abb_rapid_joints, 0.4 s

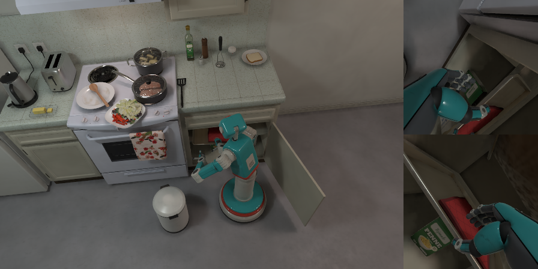R joints 21 17 -47 109 129 87 -98, 372 -113 449, 38 -25 -89, 73 -52 45, 33, tips 10 9 82, 13 52 82, 2 53 83, -8 53 80, -18 55 72. L joints 61 42 -90 96 -9 -18 -113, 417 35 442, 71 -70 3, -2 3 100, 37, tips 10 -8 82, 14 -54 83, 2 -55 82, -8 -55 80, -18 -56 72. Torso joints 7. Camera -499 966 2346, 42 -45 -79, -77 -64 -5
T_ROB_R: MoveAbsJ [20.6,16.5,-46.6,108.5,128.6,87.3,-97.8], vmax, fine, tool0;
T_ROB_R: g_MoveTo 33.4;
T_ROB_R: Set_thumb [10.1,9.2,82.1];
T_ROB_R: Set_index [13.5,52.1,82.3];
T_ROB_R: Set_middle [2.2,52.9,82.8];
T_ROB_R: Set_ring [-8.0,52.8,80.1];
T_ROB_R: Set_little [-18.2,54.6,71.7];
T_ROB_L: MoveAbsJ [60.8,42.0,-89.5,95.8,-9.4,-18.4,-113.1], vmax, fine, tool0;
T_ROB_L: g_MoveTo 36.7;
T_ROB_L: Set_thumb [9.9,-7.7,81.9];
T_ROB_L: Set_index [14.3,-53.9,82.9];
T_ROB_L: Set_middle [2.2,-54.6,82.4];
T_ROB_L: Set_ring [-8.3,-54.5,79.8];
T_ROB_L: Set_little [-18.4,-56.4,72.2];
Set_torso [7.2];

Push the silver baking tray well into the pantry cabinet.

T_ROB_R: MoveAbsJ [25.2,12.7,-47.2,95.1,129.5,85.4,-91.4], vmax, fine, tool0;
T_ROB_R: g_MoveTo 24.6;
T_ROB_R: Set_thumb [10.0,14.2,82.1];
T_ROB_R: Set_index [13.5,47.1,82.4];
T_ROB_R: Set_middle [2.2,47.9,82.8];
T_ROB_R: Set_ring [-8.0,47.8,80.1];
T_ROB_R: Set_little [-18.2,48.6,71.7];
T_ROB_L: MoveAbsJ [60.7,42.0,-89.5,95.8,-9.4,-18.4,-113.1], vmax, fine, tool0;
T_ROB_L: g_MoveTo 37.0;
T_ROB_L: Set_thumb [10.0,-7.7,81.9];
T_ROB_L: Set_index [14.3,-54.1,82.9];
T_ROB_L: Set_middle [2.3,-54.3,82.4];
T_ROB_L: Set_ring [-8.3,-54.2,79.8];
